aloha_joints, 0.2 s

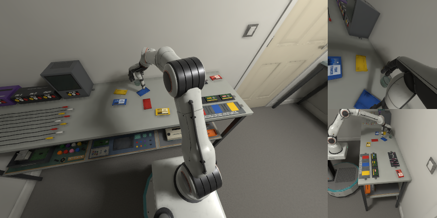R joints -12 31 80 18 42 -55, 759 232 75, 1 4 -100, 80 61 3, 116, tips 21 -2 177, 33 135 178, 8 136 178, -14 57 94, -30 56 84. Torso joints 376. Base. Camera 17 144 636, 62 -10 -78, -16 -99 0
[-0.204, 0.548, 1.400, 0.316, 0.732, -0.956, 0.85, 0.021, -0.002, 0.177, 0.033, 0.135, 0.178, 0.008, 0.136, 0.178, -0.014, 0.057, 0.094, -0.030, 0.056, 0.084, 0.376, 0.000, 0.000, 0.000]

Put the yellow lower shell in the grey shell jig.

[-0.262, 0.667, 1.212, 0.339, 0.921, -1.201, 0.85, 0.021, -0.002, 0.177, 0.034, 0.135, 0.178, 0.008, 0.136, 0.178, -0.014, 0.057, 0.093, -0.030, 0.056, 0.084, 0.376, 0.000, 0.000, 0.000]
